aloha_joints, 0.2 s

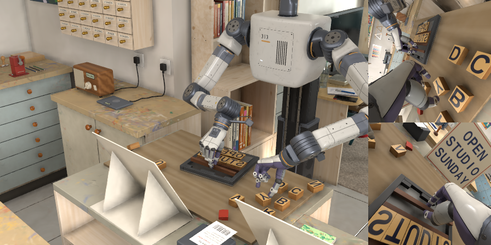R joints 35 16 -64 103 3 -83 56, 513 8 46, 7 -5 -100, 99 16 6, 0, tips 15 36 124, 16 57 125, 7 45 63, -10 43 56, -22 41 51. L joints 50 55 -63 82 109 -62 -106, 553 265 65, 36 -12 -93, 33 95 0, 33, tips 15 -14 124, 15 -80 125, 6 -44 74, -10 -40 66, -21 -39 60. Torso joints 825. Base. Camera 1596 930 825, -65 -65 -39, -70 72 -2
[0.865, 0.957, -1.100, 1.439, 1.908, -1.073, -1.858, 0.34, 0.015, -0.014, 0.124, 0.015, -0.080, 0.125, 0.006, -0.044, 0.074, -0.010, -0.040, 0.066, -0.021, -0.039, 0.060, 0.612, 0.280, -1.115, 1.793, 0.059, -1.446, 0.977, 0.00, 0.015, 0.036, 0.124, 0.016, 0.057, 0.125, 0.007, 0.045, 0.063, -0.010, 0.043, 0.056, -0.022, 0.041, 0.051, 0.825, 0.000, 0.000, 0.000]

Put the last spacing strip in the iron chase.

[0.865, 0.957, -1.100, 1.438, 1.908, -1.074, -1.859, 0.34, 0.015, -0.014, 0.124, 0.015, -0.080, 0.125, 0.006, -0.044, 0.075, -0.010, -0.041, 0.066, -0.021, -0.039, 0.060, 0.588, 0.300, -1.097, 1.790, 0.075, -1.385, 0.989, 0.00, 0.017, 0.051, 0.118, 0.019, 0.041, 0.119, 0.007, 0.045, 0.063, -0.010, 0.044, 0.056, -0.021, 0.040, 0.052, 0.825, 0.000, 0.000, 0.000]
